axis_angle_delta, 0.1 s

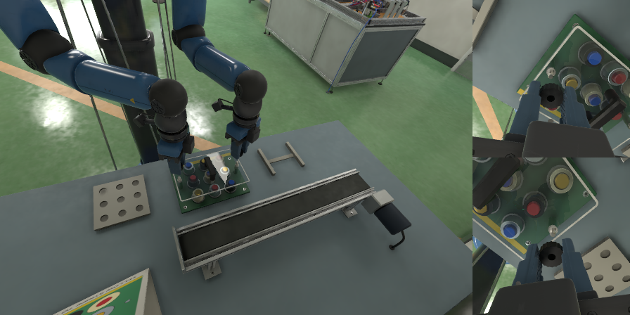R 345 111 122, 0 -1 -100, 91 -41 1, 26. L 323 298 122, 1 0 -100, 55 -83 0, 26. Base. Camera 729 117 614, -59 26 -76, 27 96 12

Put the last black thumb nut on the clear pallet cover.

right position: 0.0 0.0 -0.1; rotation: 0.63 0.34 -0.70 0.2; gripper: 0.0
left position: 0.0 0.0 -0.1; rotation: 0.66 0.69 0.30 0.5; gripper: 0.0
base: 0.0 0.0 0.0
